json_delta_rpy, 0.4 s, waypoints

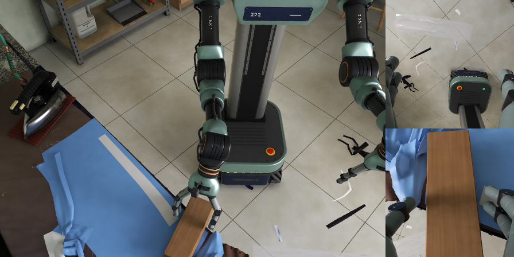R 761 -273 57, 54 -23 -81, -40 -92 0, 92, tips 0 -55 146, 12 54 147, -12 54 147. L 657 238 109, 0 0 -100, 0 -100 0, 126, tips 0 75 145, 12 -74 147, -12 -74 147. Camera 1177 -269 1044, -60 -1 -80, -2 100 0

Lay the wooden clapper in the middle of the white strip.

{"right": {"position": {"x": 20.7, "y": -8.3, "z": -29.7}, "rotation": {"roll": 0.1, "pitch": -0.2, "yaw": 0.1}, "grip": 0.65, "thumb": {"thumb_x": 0.0, "thumb_y": 5.0, "thumb_z": 0.0}, "index": {"index_x": 0.0, "index_y": -5.2, "index_z": 0.0}, "middle": {"middle_x": 0.0, "middle_y": -4.9, "middle_z": 0.0}}, "left": {"position": {"x": 0.0, "y": -0.2, "z": 0.0}, "rotation": {"roll": 0.1, "pitch": 0.1, "yaw": 0.0}}}
